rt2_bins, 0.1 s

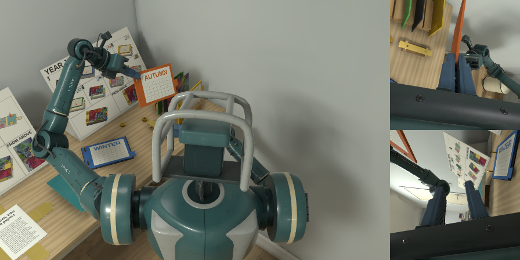R 457 112 121, 0 99 14, 28 13 -95, 30. L 527 213 307, 28 -70 -66, -59 -67 46, 4. Base. Camera -556 30 1071, 73 -1 -68, -1 -100 0

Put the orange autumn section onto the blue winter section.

0 132 112 140 144 117 132 185 119 128 131 124 136 125 255 128 128 128
